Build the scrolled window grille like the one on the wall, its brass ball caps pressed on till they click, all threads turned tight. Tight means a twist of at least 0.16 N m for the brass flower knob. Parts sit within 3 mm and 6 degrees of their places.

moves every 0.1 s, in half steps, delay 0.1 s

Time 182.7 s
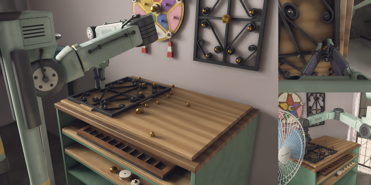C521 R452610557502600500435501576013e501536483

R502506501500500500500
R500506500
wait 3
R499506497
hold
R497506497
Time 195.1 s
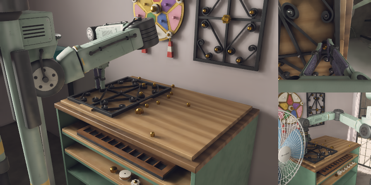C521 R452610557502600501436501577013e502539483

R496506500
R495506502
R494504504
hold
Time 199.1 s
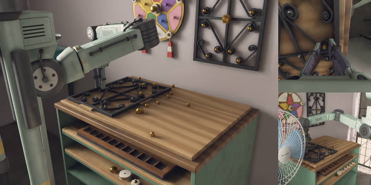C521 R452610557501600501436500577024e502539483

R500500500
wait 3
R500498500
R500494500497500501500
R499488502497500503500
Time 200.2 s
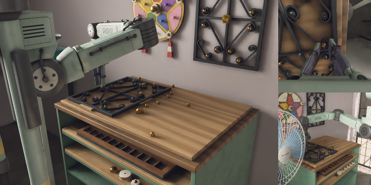C521 R451606558500600500436500577024e502539484

R493516512
R498522506
R499528502e499506504
R499532502
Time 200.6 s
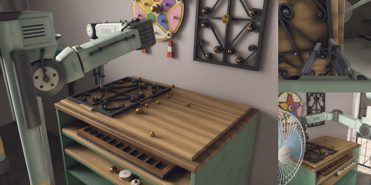C521 R450607561500600500436501577025e500540487

hold
hold
R499516502
R502500501
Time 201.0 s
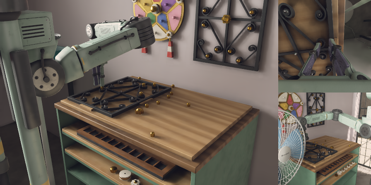C521 R450608561501600499436502577025e499539487

R513476494
R531452486
R561454469e529476445
R590474455e542484424
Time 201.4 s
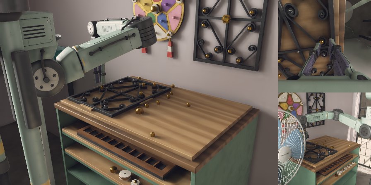C521 R451605561500600499436501577024e501537484

R608492447e546496413
R611496443e540502410
R614500442e536504411
R611500443e529504412
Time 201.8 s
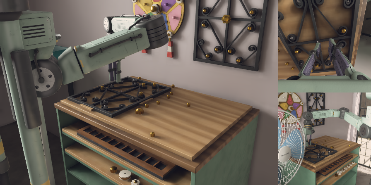C521 R474599549500600500436500577024e510536466

R616500441e524506415
R614500442e519508422
R615502443e514510424
R614502442e509508431
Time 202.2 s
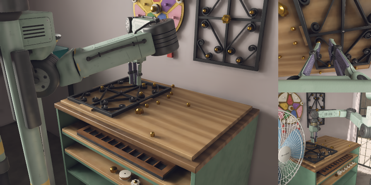C521 R497599537499600500436500577024e515537449

R614500442e506508438
R615500443e504508444
R615500443e501506451
R614502442e501510458
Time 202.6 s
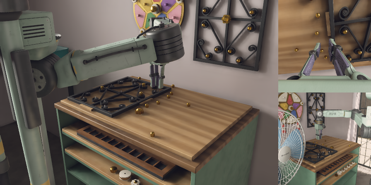C521 R521599526499600500436500577024e517539435

R608502445e500510466
R595508452e502512477
R574520464e502514484
R548532475
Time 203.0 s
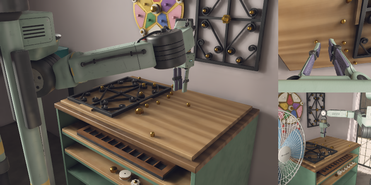C521 R544600514499600500436500577024e517542428

R524536488
R508532496
R499520502
R499510502
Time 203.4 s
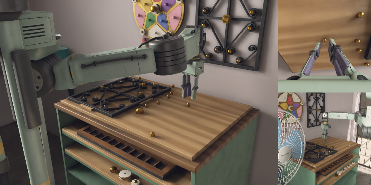C521 R551607511500600500436500577024e517545427

R500504500
R500502500
hold
hold
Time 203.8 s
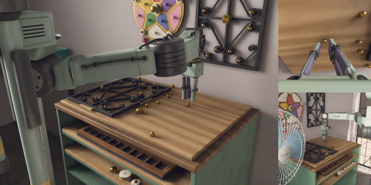C521 R550608511500600500436500577024e517546427

hold
hold
R500504500
hold
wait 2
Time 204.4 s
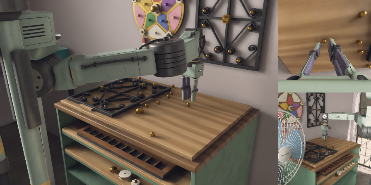C521 R550609511500600500436500577024e517547427

R500514500
R500528500
R500532500
R500524500
R500512500
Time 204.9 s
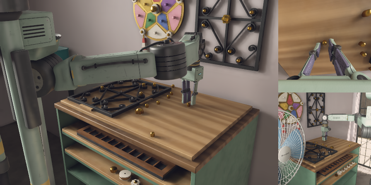C521 R550613511500600500436500577024e518549427

hold
hold
R500500500500500500484
hold
hold
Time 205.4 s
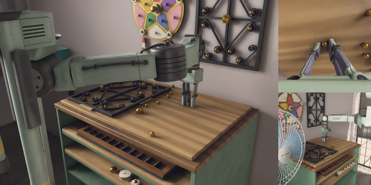C521 R550615511500600500436500577024e518550427

hold
hold
hold
hold
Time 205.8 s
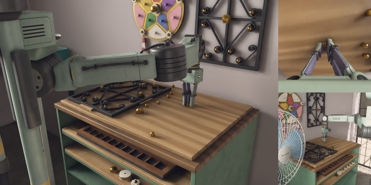C521 R550615511500600500436500577014e518550427

hold
hold
hold
R500488500e498486499
R500472500
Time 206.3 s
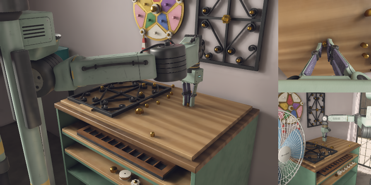C521 R550615511500600500436500577014e518550427

R493454502
R481444506
R453444512
R425452519e493466495
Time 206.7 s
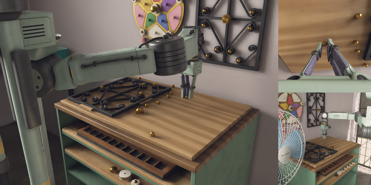C521 R548605511500600500436500577014e517545427

R406470522500500500500e494472498
R396484527e496478505
R389494529e498486512
R389498529e499488519
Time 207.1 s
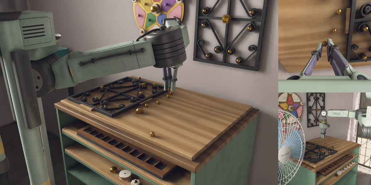C521 R528599516501600500436501577014e516539426

R389500527e499488525
R395500524
R398504526
R407508525
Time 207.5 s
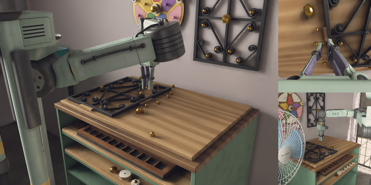C521 R505599522501600500436501577014e516537431

R426520519e500500534
R449532511
R474534505
R490530503
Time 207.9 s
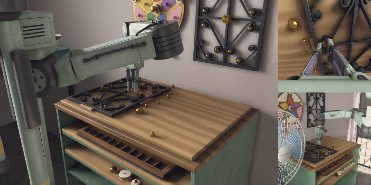C521 R491604525500600500436500577014e516537438

R500520500
R502512501
R502506501
hold
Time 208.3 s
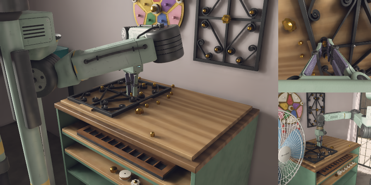C521 R491608525500600500436500577014e516539439

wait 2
R500502500
R500506500
R500510500
R500510500
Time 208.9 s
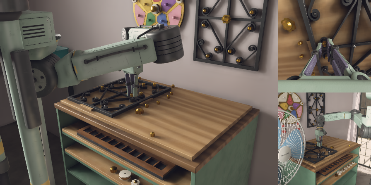C521 R491608525500600500436500577014e517540439

R500510500
R502510501
hold
R500502500
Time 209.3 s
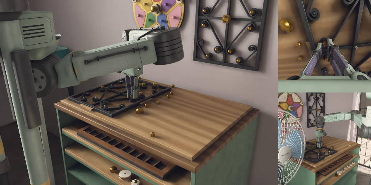C521 R491611525500600500436500577014e517541439

hold
hold
R500502500500500500510
hold
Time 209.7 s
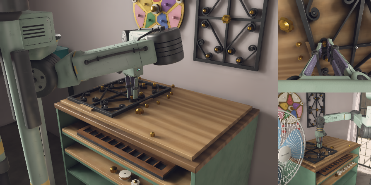C521 R491611525500600500436500577014e517541439

hold
hold
R500492500
R500482500
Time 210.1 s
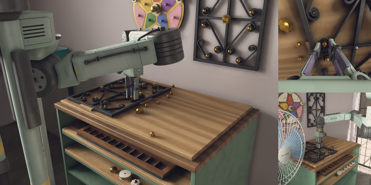C521 R491611525500600500436500577024e517542439

R499476502e497482501
R497478503
R489486507
R481494510
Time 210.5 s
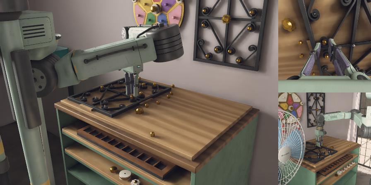C521 R491607526500600500436500577024e516539439

R481502512
R486512508
R494520504
R497524501
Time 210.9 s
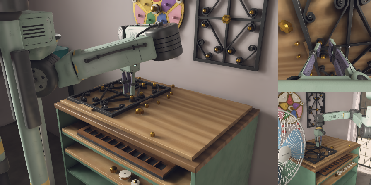C521 R487607528500600500436500577024e516539442

R499528502
hold
hold
R500512500
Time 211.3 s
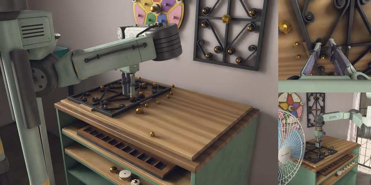C521 R487608528501600499436501577024e516539443

R502496501
R517476496e499486480
R537458488
R570462477
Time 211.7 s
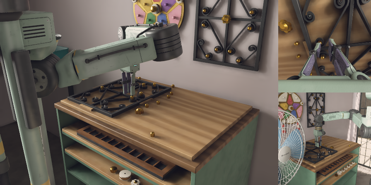C521 R488606528500600499436501577024e516538442

R597482470
R609498466e503508448
R602502468e501506458
R580512475e501510470
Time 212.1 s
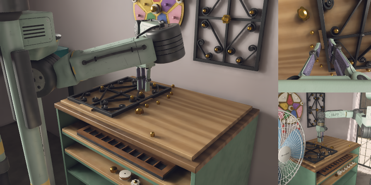C521 R506601522500600500436500577024e516538432

R558524481
R530532490
R510528495
R500520500
